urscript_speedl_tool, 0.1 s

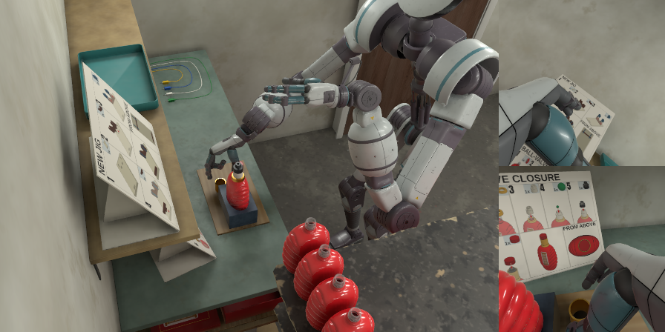R -73 1309 1169, -6 85 -53, -99 0 11, 41, tips 22 16 153, 21 100 155, 9 54 93. L 107 806 1068, -91 14 39, 41 35 84, 119, tips 21 14 152, 30 -130 154, 6 -130 154. Base. Camera 2188, 2 73 68, 100 -3 0

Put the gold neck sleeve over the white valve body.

speedl(in_tool([-0.032, 0.007, 0.064, 0.00, 0.00, 0.00]), a=5) # right
rq_move(182) # right
set_thumb([0.000, 0.000, 0.000]) # right
set_index([0.000, -0.012, 0.000]) # right
set_middle([0.000, 0.000, 0.000]) # right
speedl(in_tool([0.000, 0.000, 0.000, 0.00, 0.00, 0.00]), a=5) # left
rq_move(0) # left
set_thumb([0.000, 0.000, 0.000]) # left
set_index([0.000, 0.000, 0.000]) # left
set_middle([0.000, 0.000, 0.000]) # left
set_base([0.000, 0.000, 0.00])
